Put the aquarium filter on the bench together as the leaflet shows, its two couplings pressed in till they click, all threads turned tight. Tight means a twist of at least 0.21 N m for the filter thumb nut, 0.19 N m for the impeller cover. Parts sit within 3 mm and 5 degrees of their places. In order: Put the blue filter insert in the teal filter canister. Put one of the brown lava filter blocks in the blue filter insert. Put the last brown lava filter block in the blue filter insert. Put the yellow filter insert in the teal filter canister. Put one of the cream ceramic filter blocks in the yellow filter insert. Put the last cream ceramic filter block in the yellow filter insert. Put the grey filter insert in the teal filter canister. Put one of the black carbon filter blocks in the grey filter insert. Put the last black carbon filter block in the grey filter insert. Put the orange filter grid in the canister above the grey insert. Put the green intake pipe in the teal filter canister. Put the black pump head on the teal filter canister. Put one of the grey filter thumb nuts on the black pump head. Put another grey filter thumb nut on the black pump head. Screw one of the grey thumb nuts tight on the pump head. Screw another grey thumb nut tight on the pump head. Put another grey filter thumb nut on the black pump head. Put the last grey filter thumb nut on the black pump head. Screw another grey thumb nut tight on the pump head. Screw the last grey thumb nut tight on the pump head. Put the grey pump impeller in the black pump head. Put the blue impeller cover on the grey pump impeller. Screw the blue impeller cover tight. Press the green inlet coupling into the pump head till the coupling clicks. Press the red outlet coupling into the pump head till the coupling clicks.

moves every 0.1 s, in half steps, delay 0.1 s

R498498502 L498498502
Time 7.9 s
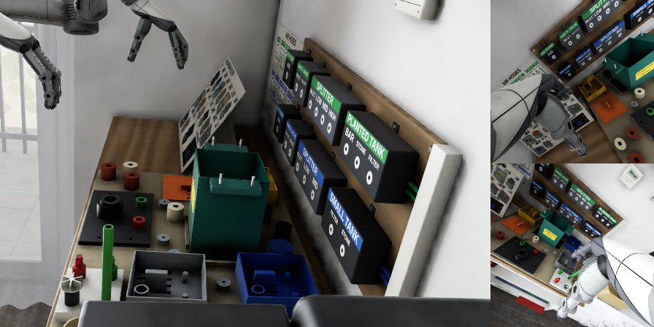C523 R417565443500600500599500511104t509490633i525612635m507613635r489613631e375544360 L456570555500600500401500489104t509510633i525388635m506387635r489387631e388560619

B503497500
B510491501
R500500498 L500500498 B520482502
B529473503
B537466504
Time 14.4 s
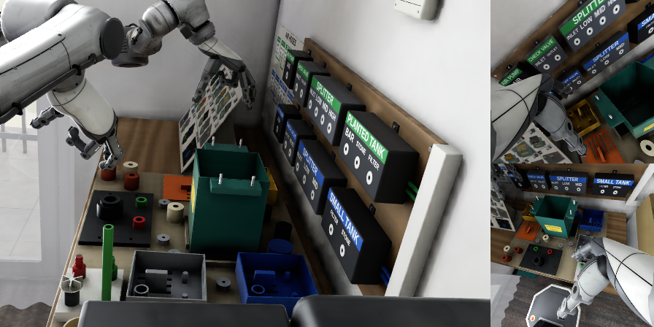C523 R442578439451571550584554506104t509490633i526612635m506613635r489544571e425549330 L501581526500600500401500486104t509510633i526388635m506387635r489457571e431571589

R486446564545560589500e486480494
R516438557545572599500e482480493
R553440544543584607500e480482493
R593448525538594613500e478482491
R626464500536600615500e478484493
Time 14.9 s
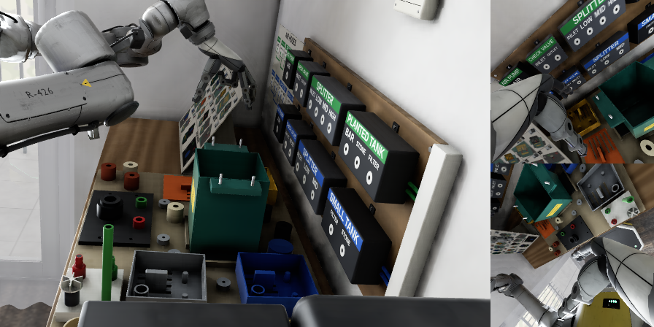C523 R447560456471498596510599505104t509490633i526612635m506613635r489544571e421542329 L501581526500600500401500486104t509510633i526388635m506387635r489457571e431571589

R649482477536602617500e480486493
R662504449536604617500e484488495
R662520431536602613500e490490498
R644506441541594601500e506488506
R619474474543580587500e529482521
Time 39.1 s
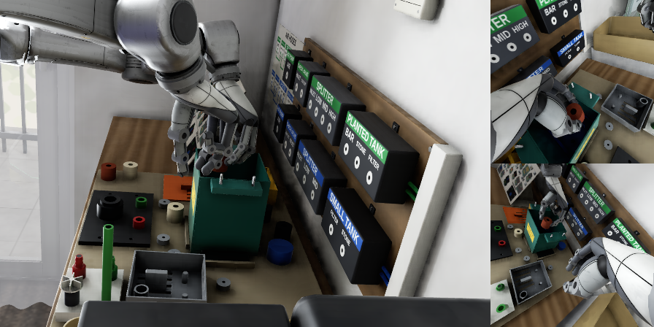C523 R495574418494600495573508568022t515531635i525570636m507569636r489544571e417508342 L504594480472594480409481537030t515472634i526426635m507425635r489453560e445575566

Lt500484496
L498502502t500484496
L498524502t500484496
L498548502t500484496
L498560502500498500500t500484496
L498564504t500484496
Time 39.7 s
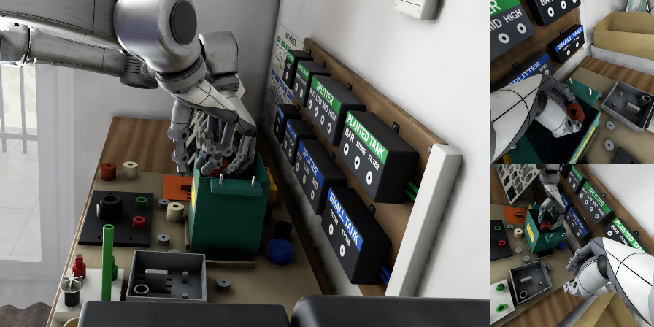C523 R495574418494600495573508568022t515531635i525570636m507569636r489544571e417508342 L504602480472594480409481537030t515472634i526426635m507425635r489453560e444579567

L498566502t500484496
L498566502t500484496
L498566504t500484496
L498564504t500484496
L498556502500500498500t500484496
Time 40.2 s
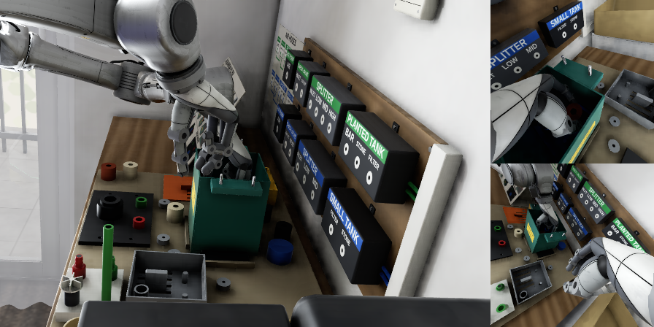C523 R495574418494600495573508568022t515531635i525570636m507569636r489544571e417508342 L504620480472594480409481537030t515472634i526426635m507425635r489453560e441590567

L498548500t500484496
L498530500t500484496
L498516502t500484496
L498506502t500484496
L498504502t500484496
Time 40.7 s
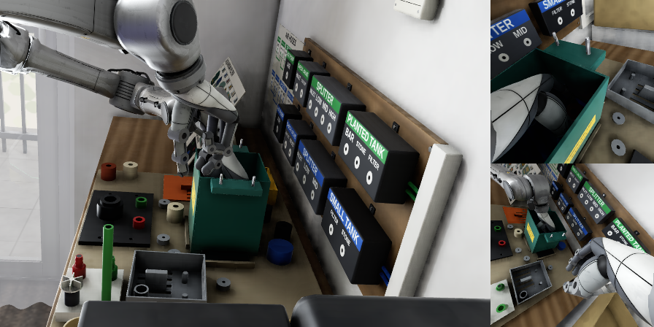C523 R495574418494600495573508568022t515531635i525570636m507569636r489544571e417508342 L504630480472594480409481537030t515472634i526426635m507425635r489453560e439596567

L498502502t500484496
Lt500484496
Lt500484496
Lt500484496
Lt500484496
Lt500484496
Lt500484496
Lt500484496
L496496502t500484496
Lt500484496
Lt500484496
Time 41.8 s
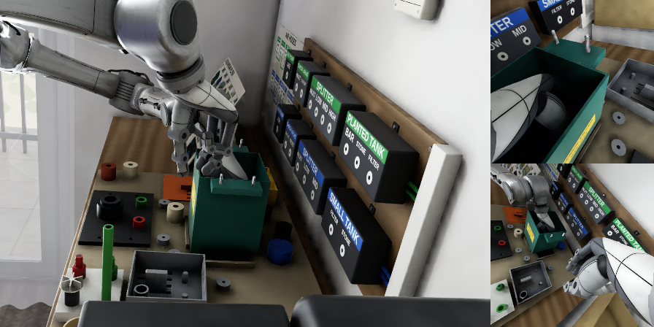C523 R495574418494600495573508568022t515531635i525570636m507569636r489544571e417508342 L504631480473594480409481537030t515472634i526426635m507425635r489453560e438597567

Lt499484496i499508498
L498502502t499484496
L498512502t499484496
L498512502t499484496
L498506502t499484496
Lt499484496
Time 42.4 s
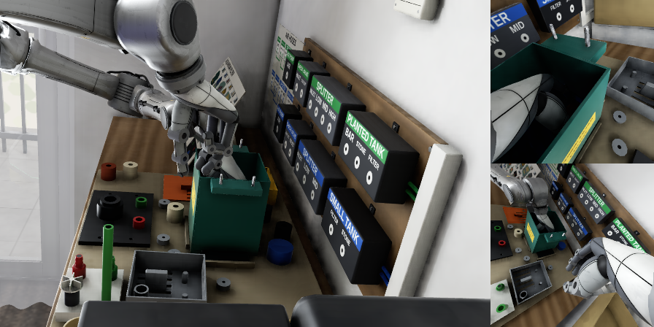C523 R495574418494600495573508568022t515531635i525570636m507569636r489544571e417508342 L504633480472594480409481537030t515472634i526426635m507425635r489453560e438598567

Lt499484496
Lt499484496
Rt500498500i500502500m500503500 Lt500492498i499504499m500504499
Rt499495500i500506500m500506500 Lt500499500i500501500m500501500
Rt499492500i500509500m500509500 L498496502t500501500i500499500m500499500
Rt498490500i500510500m500510500
Rt498490500i500510500m500510500 Lt500501500i500499500m500499500
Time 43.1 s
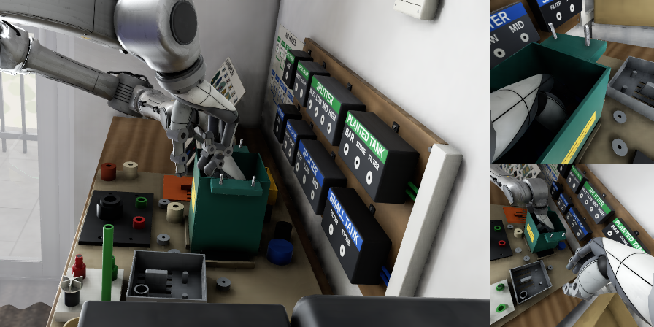C523 R495574418494600495573508568033t515526635i525576636m507575636r489544571e417508342 L504633480472594480409481537033t515474635i526425635m507424636r489453560e438598567

Li500499500m500499500
Lt499505500i500496500m500496500r500500501
Lt499504500r500502505
Lm500498500r500503507
Lr500503507
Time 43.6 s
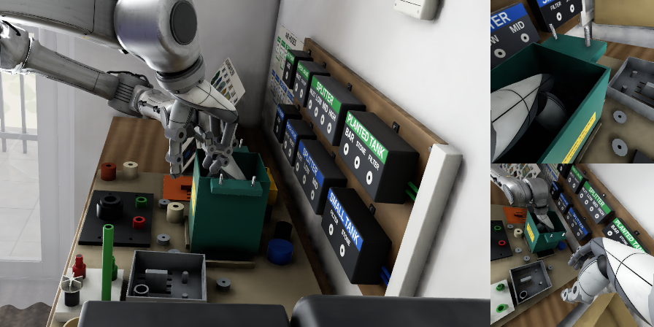C523 R495574418494600495573508568053t513516635i525586636m507585636r489544571e417508342 L504633480473594480409481537041t514478634i526421635m507420636r489454562e438598567

Lr500501506
hold
R489504516500498500500 L496480502
R477514543502494502500 L496450502r500500501
R464526571502488502500 L498426502
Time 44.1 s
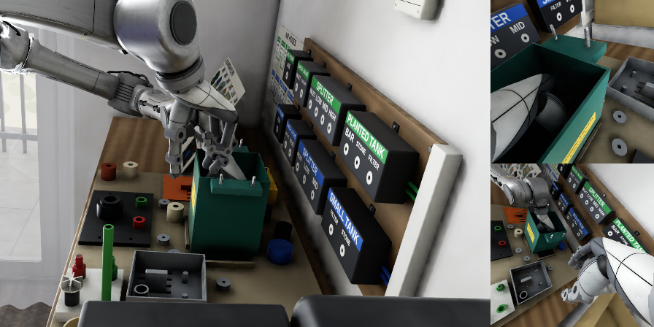C523 R494574419493600495573508568053t513516635i525586636m507585636r489544571e417508342 L504631480472594480409481536042t514478634i526420635m507420636r489457570e438597567

R455534591504486504500e539482541 L498412502
R451538600506484506500e544480551 L498406500
R447540604506484504500e550484558 L498404500
R447540604506484504500e554488562 L491408516502500500500
R447540604506484506500e558492568 L481414541504502498500
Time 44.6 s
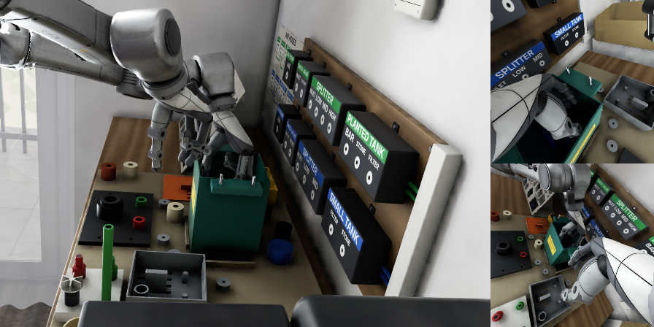C523 R482584443490599497563509577053t513516635i525586636m507585636r489544571e427503353 L504608480473594480409481536042t514478634i526420635m507420636r489457571e443584567

R447540606506484506500e562498574 L470428569506504494500
R447540606506484506500e562504578 L461446593508506492500
R447540606504484506500 L457458607510506492500
R447542604504484506500 L454462611510506492500
R447542602506484506500 L455460609510506492500
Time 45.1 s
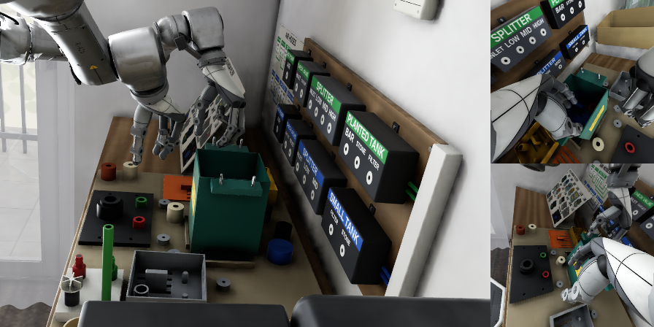C523 R468595471485599498550510586053t513516635i525586636m507585636r489544571e442502374 L496591500478597487409485538042t514478634i526420635m507420636r489457571e436574582

R447540602506484506500e559538588 L455460609510506492500
R449540604506484506500e553540596 L455462609510506492500
R449540604506484506500 L453462609510506492500
R449540602506484506500 L455462609510506492500
R449540602504484506500 L457462605510506492500
